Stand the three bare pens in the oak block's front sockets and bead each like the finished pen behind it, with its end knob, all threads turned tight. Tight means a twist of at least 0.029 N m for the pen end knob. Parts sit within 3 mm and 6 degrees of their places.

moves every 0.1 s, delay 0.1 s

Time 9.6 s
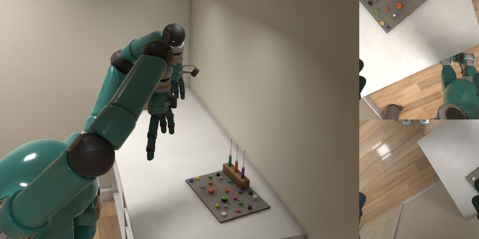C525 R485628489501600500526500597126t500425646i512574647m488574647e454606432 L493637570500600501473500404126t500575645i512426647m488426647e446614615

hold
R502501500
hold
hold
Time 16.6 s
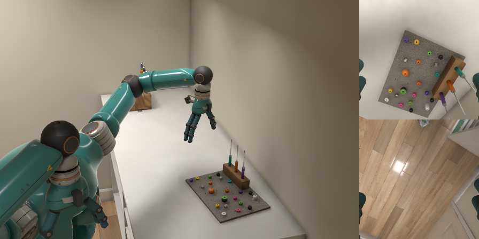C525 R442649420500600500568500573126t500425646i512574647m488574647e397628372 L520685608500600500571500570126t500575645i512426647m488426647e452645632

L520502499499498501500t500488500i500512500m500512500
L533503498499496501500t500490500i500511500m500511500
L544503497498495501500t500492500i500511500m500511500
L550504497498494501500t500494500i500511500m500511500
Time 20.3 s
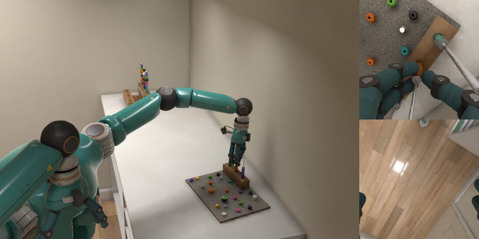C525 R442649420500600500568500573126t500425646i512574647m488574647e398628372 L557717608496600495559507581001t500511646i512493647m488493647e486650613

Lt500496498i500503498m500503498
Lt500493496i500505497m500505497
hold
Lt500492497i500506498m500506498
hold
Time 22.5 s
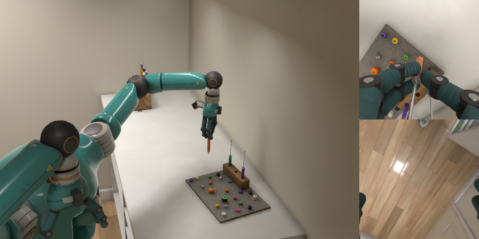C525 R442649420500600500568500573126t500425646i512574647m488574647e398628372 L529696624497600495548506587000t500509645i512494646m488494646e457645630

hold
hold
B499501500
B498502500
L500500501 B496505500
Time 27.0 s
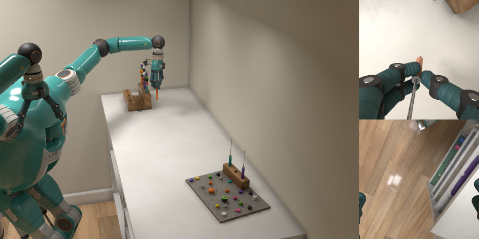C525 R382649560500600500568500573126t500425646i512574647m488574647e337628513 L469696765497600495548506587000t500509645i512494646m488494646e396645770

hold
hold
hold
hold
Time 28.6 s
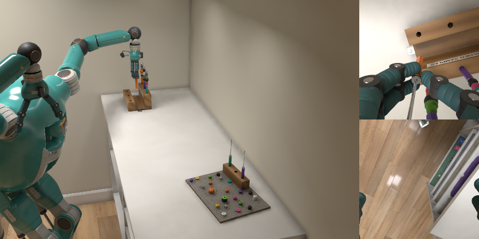C525 R381649561500600500568500573126t500425646i512574647m488574647e336628514 L437692795500600494507506600000t500509645i512494646m488494646e367646777

L478517548500485500500e498503501
L480515545500487500500e503503501
L482514540500488500500e507503501
L486511531501491500500e507503501
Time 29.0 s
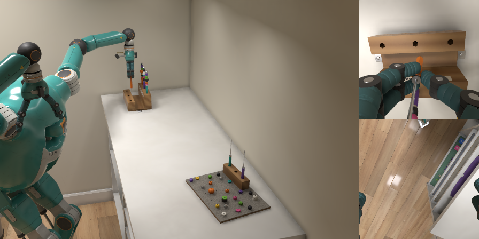C525 R381649561500600500568500573126t500425646i512574647m488574647e336628514 L427699816501600493485507599000t500509645i512494646m488494646e366647777

L491507520501494500500
L496503510
L499501503500499500500
L500500500
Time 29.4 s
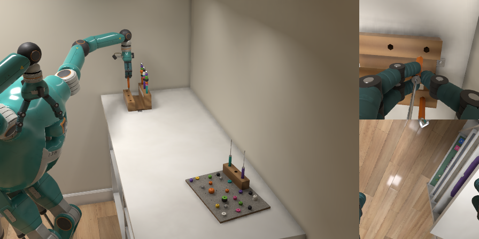C525 R381649561500600500568500573126t500425646i512574647m488574647e336628514 L423703826502600494475507597000t500509645i512494646m488494646e369648778

hold
L499500500
L495504503
L491508505501500501500
L492510505
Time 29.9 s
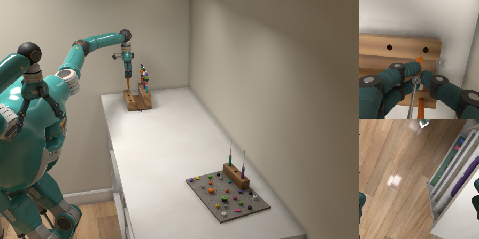C525 R381649561500600500568500573126t500425646i512574647m488574647e336628514 L422704827502600494475507597000t500509645i512494646m488494646e368648778

L496511503
L499512501500501500500
L500512500
L501512500500500500500
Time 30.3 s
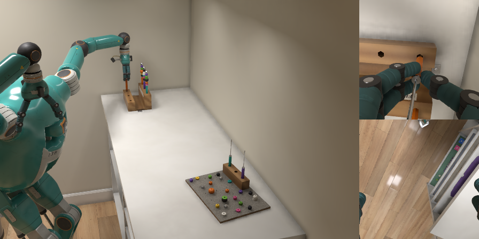C525 R381649561500600500568500573126t500425646i512574647m488574647e336628514 L420708828501600494476506597000t500509645i512494646m488494646e367649778

L500513500
L500514500
L500514500
L500511500
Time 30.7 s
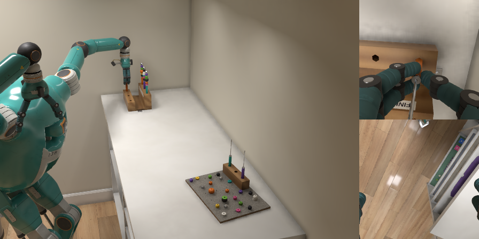C525 R381649561500600500568500573126t500425646i512574647m488574647e336628514 L420714828501600494476506597000t500509645i512494646m488494646e367651778

L500508500e499506501
hold
L500502501
hold
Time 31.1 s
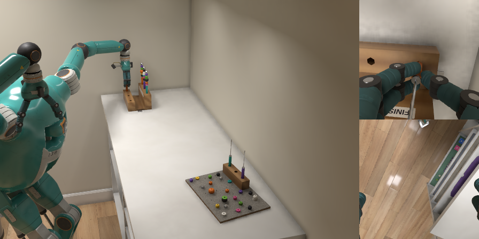C525 R381649561500600500568500573126t500425646i512574647m488574647e336628514 L420717828501600494476506597000t500509645i512494646m488494646e367653778

hold
L500502500
Lt500498498i500501499m500501499
Lt500506500i500492500m500492500
Lt500511501i500487501m500487501
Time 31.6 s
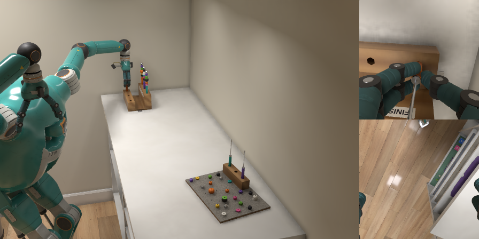C525 R381649561500600500568500573126t500425646i512574647m488574647e336628514 L420718828501600494476506597000t500509645i512494646m488494646e367653778

Lt500512501i500487501m500486501
Lt500508501i500491501m500491501
Lt500503500i500496500m500496500
Li500499500m500499500
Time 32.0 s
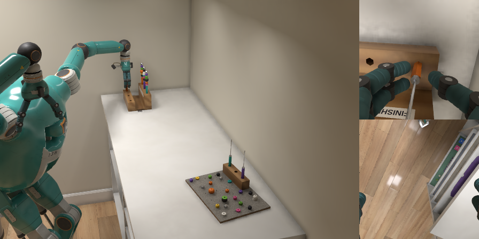C525 R381649561500600500568500573126t500425646i512574647m488574647e336628514 L420718828501600494476506597023t500521645i512481647m488480647e367653778

hold
hold
L500498500t500505500i500496500m500496500
L500488500t500508500i500492500m500492500
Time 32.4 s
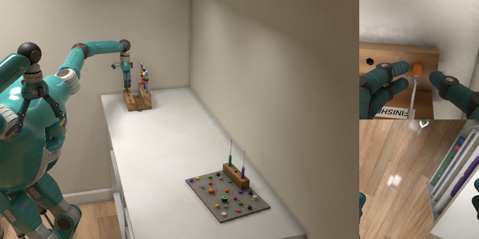C525 R381649561500600500568500573126t500425646i512574647m488574647e336628514 L420718828501600494476506597024t500521645i512480647m488480647e367653778

L500476500501500500500
L500463499502500500500
L500453498503500501500
L502449494503501501500e499487497
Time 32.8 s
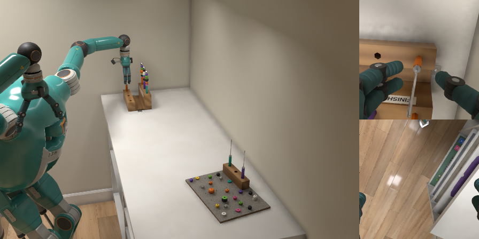C525 R381649561500600500568500573126t500425646i512574647m488574647e336628514 L420708828501600496476504597039t500529645i512473647m488472647e366649778

L505452487503501501500e498489497
L513469472502503500500e494492498
L520488457500505501500e492496498
L523497450499505501500e495498499
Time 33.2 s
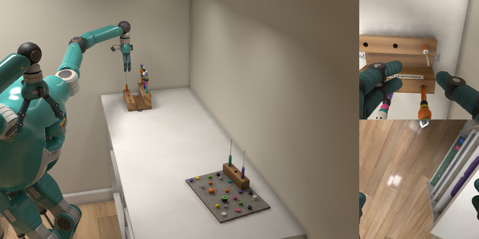C525 R381649561500600500568500573126t500425646i512574647m488574647e336628514 L423689822500600500478500598040t500529645i512472647m488472647e365644776

L524499450499505500500e499499500
L524499450499505500500e503500500
L524499449499505500500e508499500
L524499449499505500500e512499500
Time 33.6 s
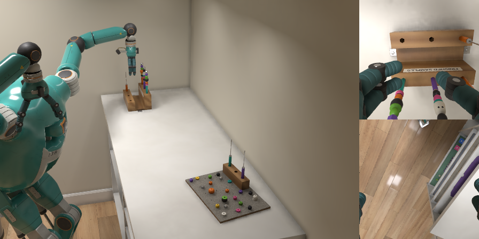C525 R381649561500600500568500573126t500425646i512574647m488574647e336628514 L433688800500600500486500599040t500529645i512472647m488472647e364643776

L524499450499505500500e517500500
L523499453499505500500e519500500
L520499458499505500500e520499499
L515499468499504500500e516499499
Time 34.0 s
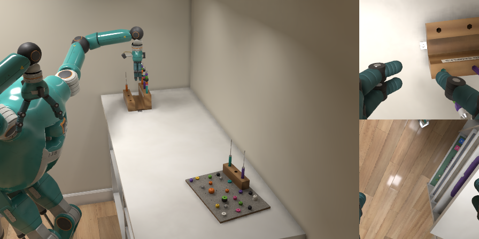C525 R381649561500600500568500573126t500425646i512574647m488574647e336628514 L443688778499600499493501600040t500529645i512472647m488472647e370643776

L510500478e512501499
L505500489
L502500497500501500500
hold
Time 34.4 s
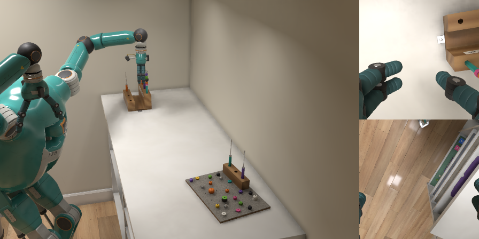C525 R381649561500600500568500573126t500425646i512574647m488574647e336628514 L448688767499600499497501600040t500529645i512472647m488472647e376643776

hold
hold
B501498500
B503496500
B506493500
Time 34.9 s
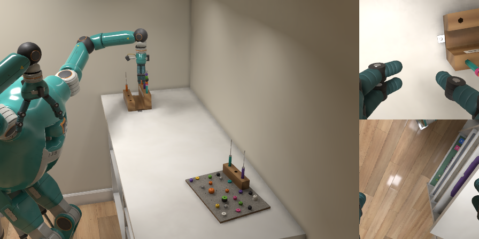C525 R381649561500600500568500573126t500425646i512574647m488574647e337628514 L448688767499600499497501600040t500529645i512472647m488472647e376643775

B508490500
B510487500
B512484500
B514482500
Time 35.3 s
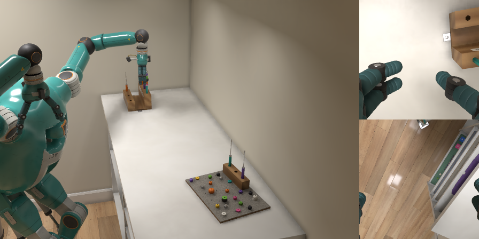C525 R383649556500600500568500573126t500425646i512574647m488574647e339628509 L450688763499600499497501600040t500529645i512472647m488472647e378643771

B516479500
B517476500
B519474499
B521473499
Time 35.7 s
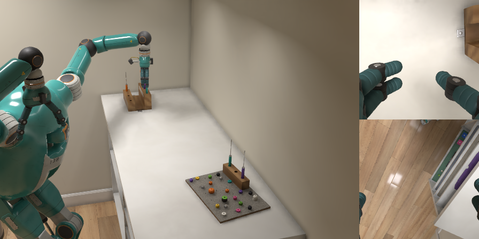C525 R387649545500600500568500573126t500425646i512574647m488574647e343628498 L455688752499600499497501600040t500529645i512472647m488472647e382643760

B523470500
B524468500
B525467500
B526465500
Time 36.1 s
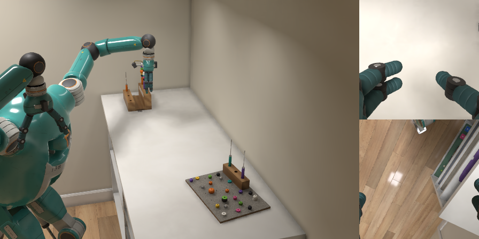C525 R393649530500600500569500573126t500425646i512574647m488574647e349628483 L461688737499600499498501600040t500529645i512472647m488472647e388643745

B527464500
B528463500
B529462499
B530461499
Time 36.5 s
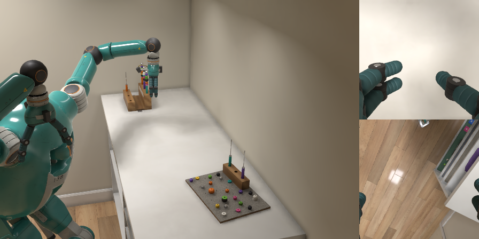C525 R400649512500600500569500573126t500425646i512574647m488574647e356628465 L468687718499600499498501600040t500529645i512472647m488472647e396643727

B530461500
B530461500
B529461500
B529462500
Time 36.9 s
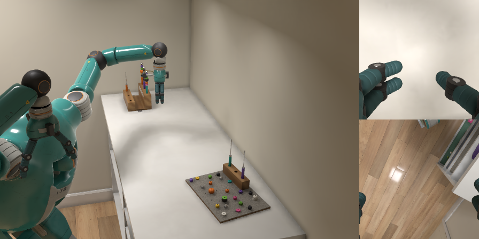C525 R408649492500600500569500573126t500425646i512574647m488574647e364628445 L476687698499600499498501600040t500529645i512472647m488472647e404643706

B529462500
B529462499
B528462499
B527464500
